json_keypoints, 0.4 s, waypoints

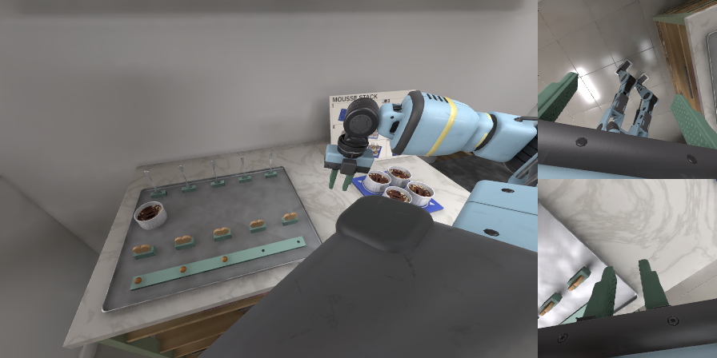R 330 -469 149, 0 -1 -100, -80 -60 0, 28. L 303 332 335, -1 0 -100, 49 -87 -1, 110. Base. Head -39 42. Camera 148 -53 538, 57 -47 -67, -64 -77 0
{"right": {"points": [329.8, -468.4, 269.2, 349.1, -454.8, 149.2, 311.0, -483.4, 149.2]}, "left": {"points": [303.8, 331.6, 455.0, 334.6, 275.3, 334.5, 270.6, 388.5, 335.5]}, "base": [0.0, 0.0, 0.000], "head": [-0.689, 0.733]}

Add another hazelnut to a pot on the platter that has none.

{"right": {"points": [362.5, -323.8, 247.4, 380.4, -308.1, 127.4, 345.4, -340.5, 127.4]}, "left": {"points": [304.3, 331.7, 454.7, 335.1, 275.4, 334.3, 271.1, 388.6, 335.2]}}
